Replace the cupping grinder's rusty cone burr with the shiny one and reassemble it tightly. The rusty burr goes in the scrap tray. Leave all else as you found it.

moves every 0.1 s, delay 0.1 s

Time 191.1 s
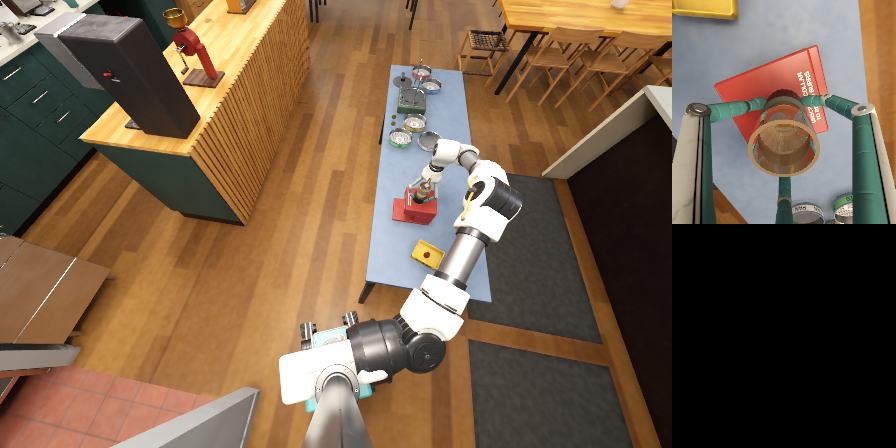C563 R601734404500600500450500587054t500467698i530515699m473518699e594622321

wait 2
Rt500514497i482492495m514486495
R499498497500501500500t500501500i500500501m500500501
Rt500499500i501500500m499500500
R499496497500500500500t500498500i501501500m499500500
R499487498500501500500t500498500i501501500m498500500
R499475498t500498500i502501500m498500500
R499458499t500492500i506504500m491503500
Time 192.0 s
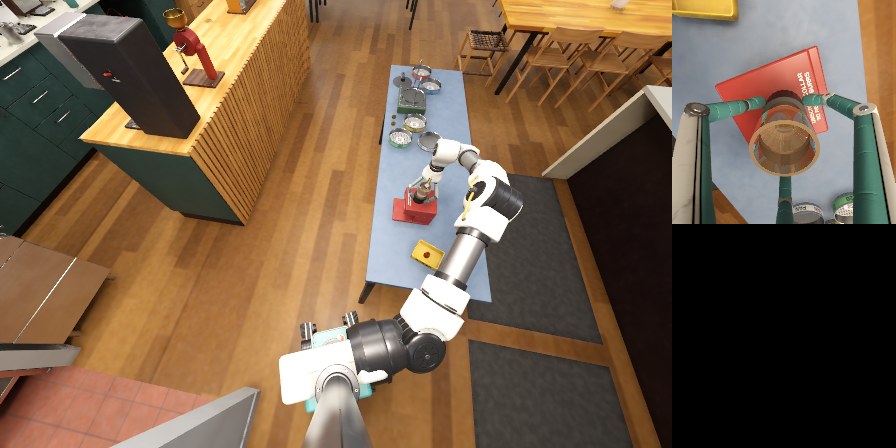C563 R601733404500600500450500587059t500464699i532517699m470520699e594621321

R499445499t500486501i511508500m487506500
R498438499t500483501i514510500m484508500e503486490
R498436498t500488500e505487488
R498443496504501498500t500494500i506504500
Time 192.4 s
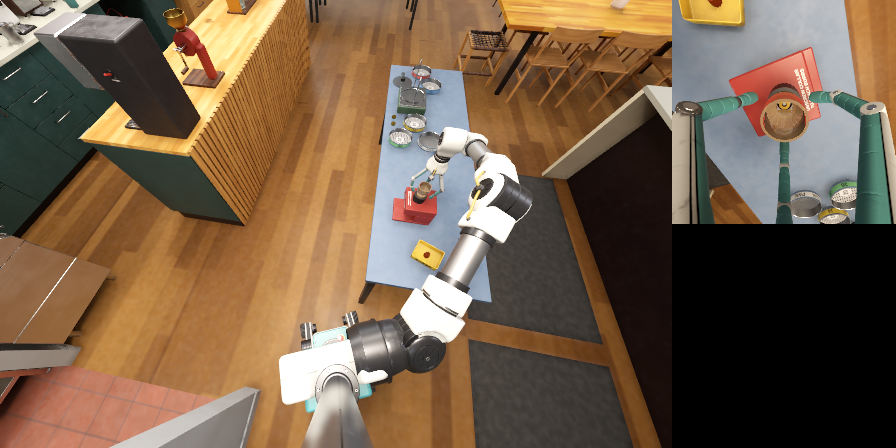C563 R601718404500600501451499587087t500450700i543524699m457526700e594615318

R498451493509501497500
R495456489514500495500m499500500
R494457486517500494500
R494460484519500493500
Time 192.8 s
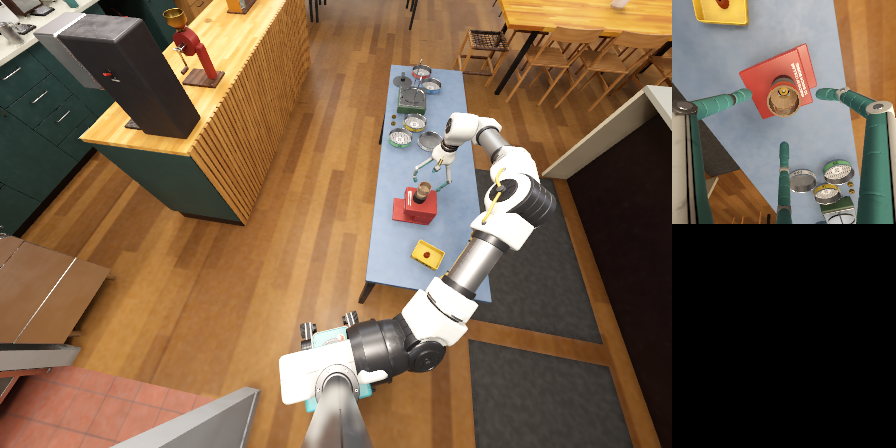C563 R601701403503600509451494587100t500444700i549528699m452528699e597605309

R493465483520500492500
R492471482520500492500
R492477481520500493500
R492484481518500494500
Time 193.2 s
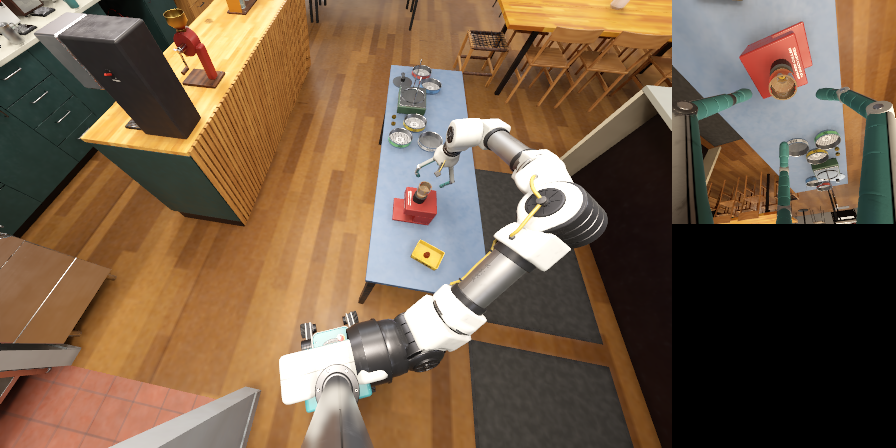C563 R600689400511595530450479584100t500444700i549528699m452528699e599591293

R493490483516499495500
R494494486512499496500
R496497490508500497500
R497498494505500498500
